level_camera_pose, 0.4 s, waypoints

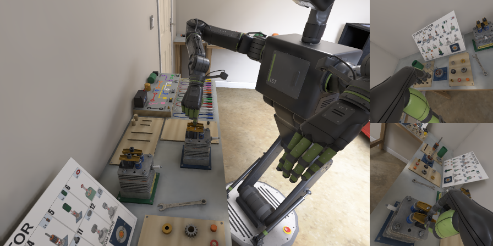R 53 475 717, 0 100 -1, -25 -1 -97, 1, tips 14 36 124, 16 59 126, 7 44 66, -10 41 58, -22 40 53. L 259 313 329, 0 100 0, 90 0 43, 96, tips 15 12 123, 21 -106 124, 4 -106 125, -13 -107 122, -28 -104 102. Base. Camera 652, 1 56 83, 100 -2 0
R513619429500600499475499403001t500500500i500500500m500500500r500500500l500500500 L565578332500600500590500543096t500500500i500500500m500500500r500500500l500500500 B500500500

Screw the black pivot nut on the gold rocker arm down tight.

R514619429499600499421498438000t504514495i503483493m500501497r500501498l500501498
